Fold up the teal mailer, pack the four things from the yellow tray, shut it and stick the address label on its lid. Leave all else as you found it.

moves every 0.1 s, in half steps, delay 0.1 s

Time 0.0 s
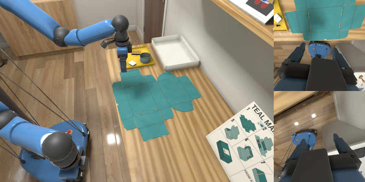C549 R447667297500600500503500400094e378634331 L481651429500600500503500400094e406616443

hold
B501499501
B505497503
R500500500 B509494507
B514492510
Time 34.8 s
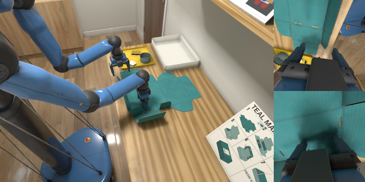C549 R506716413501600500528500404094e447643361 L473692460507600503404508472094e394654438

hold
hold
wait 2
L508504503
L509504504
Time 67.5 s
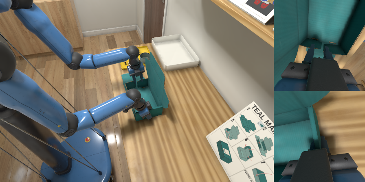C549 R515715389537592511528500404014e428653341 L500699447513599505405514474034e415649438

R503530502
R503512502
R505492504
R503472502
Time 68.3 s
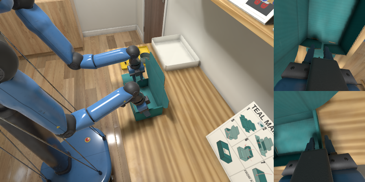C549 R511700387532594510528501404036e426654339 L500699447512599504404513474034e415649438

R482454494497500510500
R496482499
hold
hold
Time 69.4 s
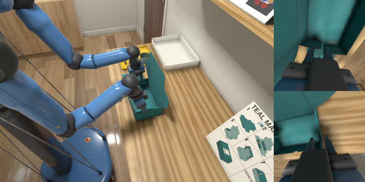C549 R507691386528596509528501404036e426654340 L500699447512599504404513474034e415649438

hold
R504504508499500502540 L502520501
R506506539497500508540 L502506501
R509510573495500514540 L499492504498496503526
R508510585494498518540 L491484516495484506500
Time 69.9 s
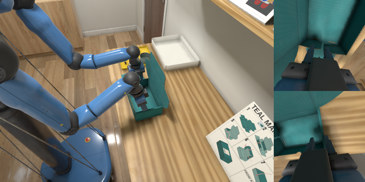C549 R507692390525596508528501404036e428653342 L500699447512599504404512474035e415649438

R504514580494498518540 L480478528491472509500
R499534556494500518540 L474482533493466507500
R497558532496500519540 L473492537495462504500
R498576516496500519540 L473500540496462502500
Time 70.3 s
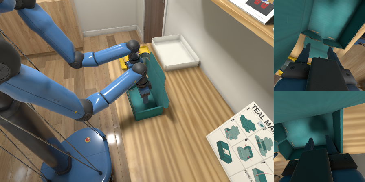C549 R508699407510599502528499404050e440648354 L496696453506600501412506453060e415649440

R500582507497500518537 L477504542497464500500
R499568502 L477510545498462499500
R498548499500500503500 L479510546498462499500
R498530499 L481512543500462500500
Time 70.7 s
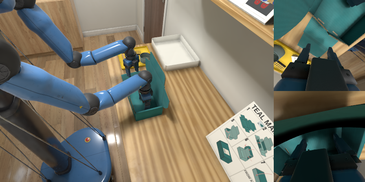C549 R508714408499600500528500404094e447644359 L491697463506600500430504429060e411650442

R500520500 L483516537500464500500
R498520499 L489518529497464500500
R498526499 L496518522496462502500
R498528499 L502520518495462504500
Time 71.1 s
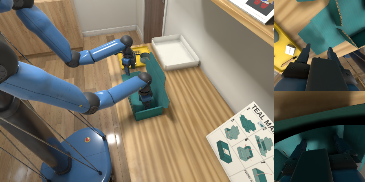C549 R508716408500600500528500404094e448643359 L487700470506600500453503412060e409650444

L503522520495464504500
L504524518495464504500
L507524517495464504500
L507524517493464503500
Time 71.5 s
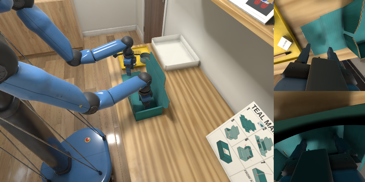C549 R508716408500600500528500404094e448643359 L487704474504600498480498402060e411650446

L505524516492462504500
L505526516494462505500
L507526517495464504500
L508526516495464504500
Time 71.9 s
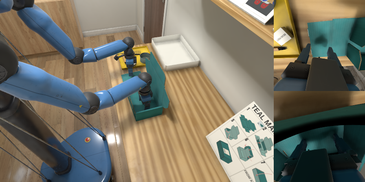C549 R508716408500600500528500404094e448643359 L487709477502600494505494400060e413649448

L507526515495466504500
L505528511496480502500
L505528504
L504524501
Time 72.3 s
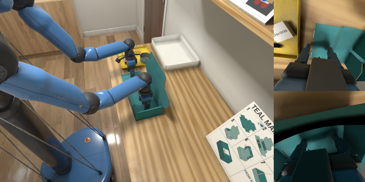C549 R508716408500600500528500404094e448643359 L487715480502600490528490405060e415647451

L504518501500500500500
L504514501
L504516501
hold
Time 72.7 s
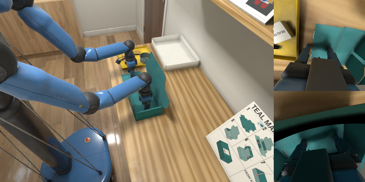C549 R508716408500600500528500404094e448643360 L488716479503600492528491404060e416647451

hold
L505514496
L506512492497500500500
L508512486
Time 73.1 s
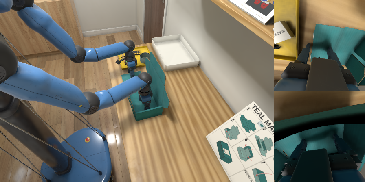C549 R508716408500600500528500404094e448643360 L488716479502600492529492404061e416647450

L510510480
L510510480
L508508486
L508498489
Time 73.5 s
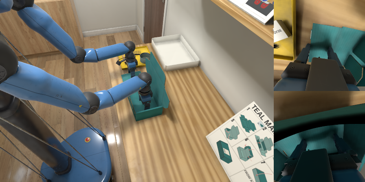C549 R508716408500600500528500404094e448643359 L488716478502600493529493405062e416648449

L507488487
L508478486
L510472483
L511468478496500495500
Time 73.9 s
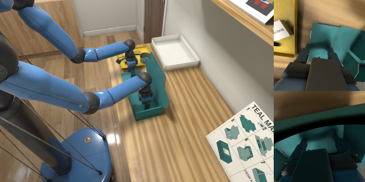C549 R508716408500600500528500404094e448643359 L488712477502600493529493405063e415648449

L512470477499500492500
L510486480
hold
L507508490494500498500
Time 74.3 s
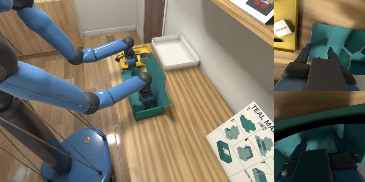C549 R508716408500600500528500404094e448643359 L489706475506600495529493404062e413649447

L507508490
L506508492493500500500
L503518507486502502500
L499528522479502502500
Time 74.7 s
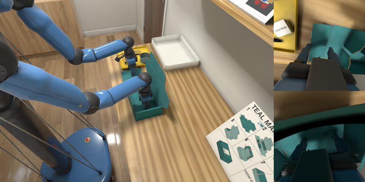C549 R508716408500600500528500404094e448643359 L489707475506600493528491405062e413649448

L498540523480500500500
L500546517484500498500
L502534504
L506514492
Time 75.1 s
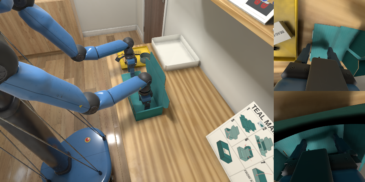C549 R508716408500600500528500404094e448643359 L488714479505598481528480406060e416647453

L511506485497500500500
L511504485496500499500
L508498489494500498500
L508488486492500497500
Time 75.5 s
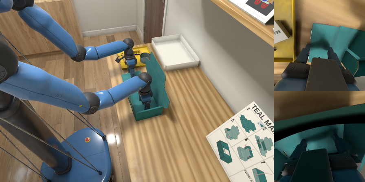C549 R508716408500600500528500404094e448643359 L488715478506598479528478407062e416647452

L510472480495500494500
L513462472499498492481
L518460461508498486500
L522466452516496482463
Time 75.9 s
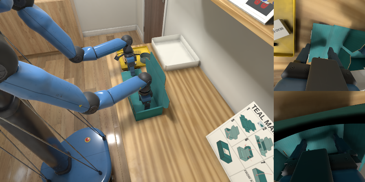C549 R508716408500600500528500404094e448643359 L489707476511598481528479407063e413648451

L522482452521496485500
L521494464525498489469
L519508474521500495500
L515520486513500499500
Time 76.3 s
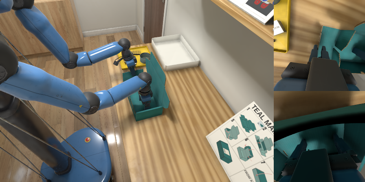C549 R508716409500600500528500404093e448643360 L492703466521598499528493404014e406652443

L506524499509500501500
L497524508506500502486
L495524506
hold
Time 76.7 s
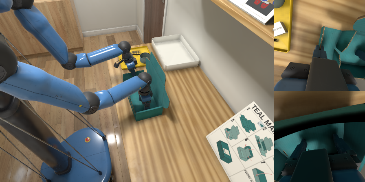C549 R508716409500600500528500404093e448643360 L493703467521598506529500404004e405652441

hold
L497520500
L497502498
L498480496
L503460490
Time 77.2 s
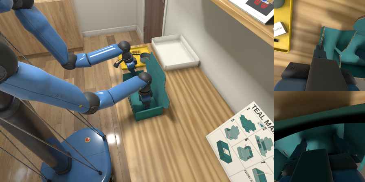C549 R508716409500600500528500404093e448643359 L492703467521598506528500404002e405652441

L505454484
L507456473
L509460467
L512466459
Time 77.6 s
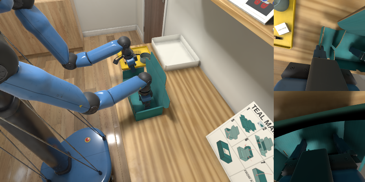C549 R508716409500600500529500404094e448643359 L493693464520598507529501404002e406652441

L514472453
L514480451
L514490453
L509500470
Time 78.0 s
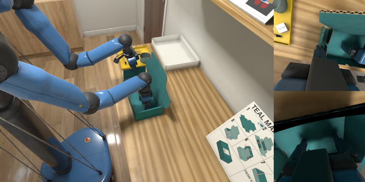C549 R508716409500600500529500404094e448643359 L495685456520598508529502404002e409651439

L505510486
hold
hold
L502514494494500501522
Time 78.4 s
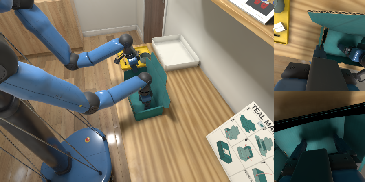C549 R508716409500600500529500404094e448643359 L496683452520598507529501404002e410651438

hold
hold
hold
hold
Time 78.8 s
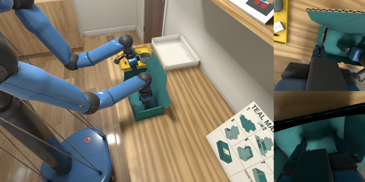C549 R508716409500600500529500404094e448643359 L496684451519598506528500404015e410651438

L506502502
L503504510500500500535
L496512522500498500500
L491508536
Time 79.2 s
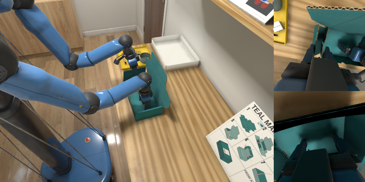C549 R508716409500600500529500404094e448643359 L496685452520598506529500404046e409651438

L489496549
L487480562501500498500
L486468574503500492500
L485478583
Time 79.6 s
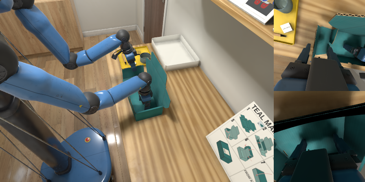C549 R508716409500600500529500404094e448643359 L492682464522597506529499404059e407651441

L480506589
L485540575493500503495
L495572541485500504500
L505576504477500501500
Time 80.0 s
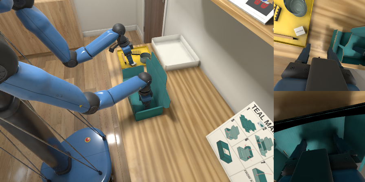C549 R508716409500600500529500404094e448643359 L487685481523597503529496404059e405652445

L513558468469500495500
L520534448465500490500
L522514442465500490500
L523506438464500491500
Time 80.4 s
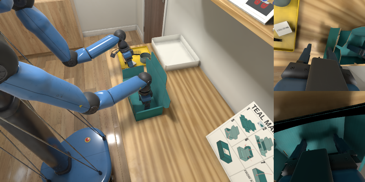C549 R508716409500600500529500404094e448643359 L489696475527595483528476407054e405652447

L523508438464500491500
L523516440465500490500
L521520444465500490500
L520518448469500492500
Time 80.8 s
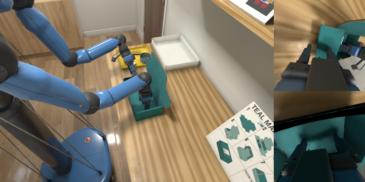C549 R508716409500600500529500404094e448643360 L494697459535583457525447419054e404652446

L518512454475500494500
L519504457490500497500
L519498457508500503500
L518498458523502506500
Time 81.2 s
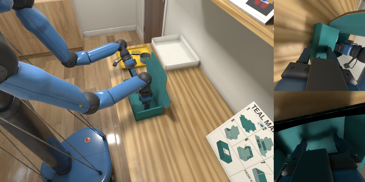C549 R508716409500600500529500404094e448643359 L496699450538575446523435427054e404652446

L514504463530502509500
L512510474533498509500
L509514484534496505500
L507520493533498502500
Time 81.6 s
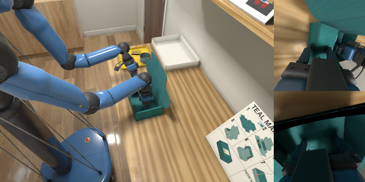C549 R508716409500600500529500404094e448643360 L499699441534588465527456414054e403652441

L507526497535498503500
L506530499536498501495
L505534504536498499500
L501538508534498497480
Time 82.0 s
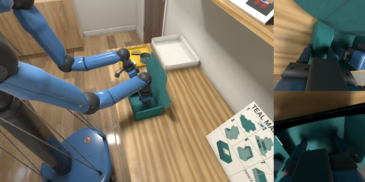C549 R508716409500600500529500404094e448643360 L499704440534594491528480406054e401653437

L501540513532498496500
L502536518522498496471
L504532518510500497500
L506528512504500498490
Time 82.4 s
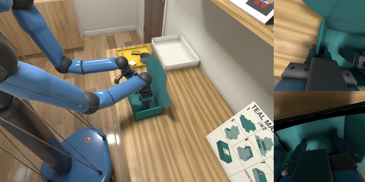C549 R508716409500600500529500404094e448643360 L498709444537593510529499404023e398654435

L507522507501500498490
L508516503499500502481
hold
L507514500
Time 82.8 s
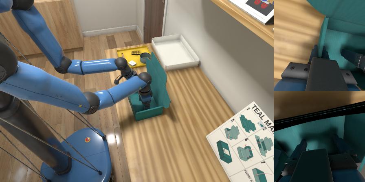C549 R508716409500600500529500404094e448643360 L498711445538592511529499404014e397654435

hold
hold
hold
hold
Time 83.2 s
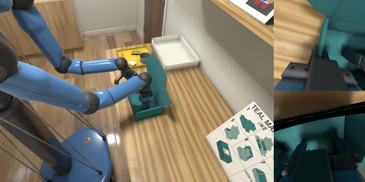C549 R508716409500600500529500404094e448643360 L498711445538592511529500404013e397654435

hold
hold
hold
hold
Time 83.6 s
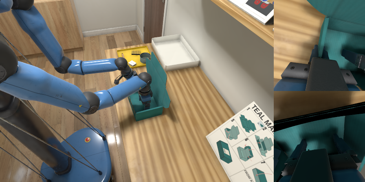C549 R508716409500600500529500404094e448643360 L498711446538592511529500404013e397654435

hold
hold
hold
hold
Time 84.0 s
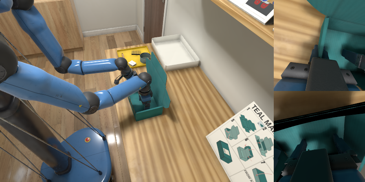C549 R508716409500600500529500404094e448643360 L498711446537592511529500404013e397654435

hold
L507518500499498502505
L506522502
L506530502
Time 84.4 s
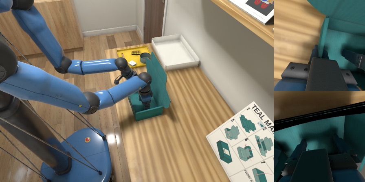C549 R508716409501600500529500404094e448643360 L498711446537592511529500404012e398654435

L506536502
L506544502
L504546501499500502505
L504546501
